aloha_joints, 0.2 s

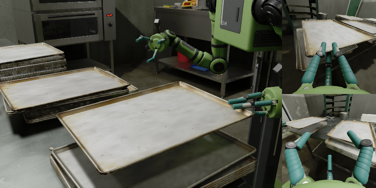R joints -13 5 24 132 -93 72 -86, 411 -149 177, 63 77 -3, 68 -54 50, 102. L joints -38 -6 57 130 -75 55 -40, 307 390 127, 99 -12 -7, -6 -84 54, 20. Torso joints 642. Camera 696 1010 429, -20 -91 -36, -98 22 0
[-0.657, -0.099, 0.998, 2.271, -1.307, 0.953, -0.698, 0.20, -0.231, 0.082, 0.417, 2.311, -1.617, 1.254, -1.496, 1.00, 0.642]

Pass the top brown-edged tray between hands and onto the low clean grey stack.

[-0.639, -0.159, 1.042, 2.163, -1.223, 0.979, -0.839, 0.00, -0.232, 0.082, 0.418, 2.311, -1.617, 1.255, -1.496, 1.00, 0.642]
